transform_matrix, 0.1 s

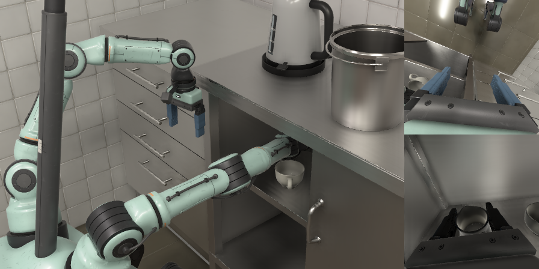R 763 -251 101, 98 -8 -19, -9 -100 0, 64. L 364 -5 209, 0 0 -100, 0 100 0, 94. Camera -669 -1018 1009, 64 59 -50, 66 -75 -4
right matrix: 0.191 -0.087 0.978 0.763 -0.018 -0.996 -0.085 -0.251 0.981 -0.002 -0.192 0.101; gripper: 0.064
left matrix: -1.000 0.000 -0.001 0.364 0.000 1.000 0.000 -0.005 0.001 0.000 -1.000 0.209; gripper: 0.094

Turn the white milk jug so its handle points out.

right matrix: 0.187 -0.088 0.978 0.763 -0.018 -0.996 -0.086 -0.251 0.982 -0.001 -0.188 0.107; gripper: 0.055
left matrix: -1.000 0.000 0.000 0.363 0.000 1.000 0.000 -0.005 0.000 0.000 -1.000 0.209
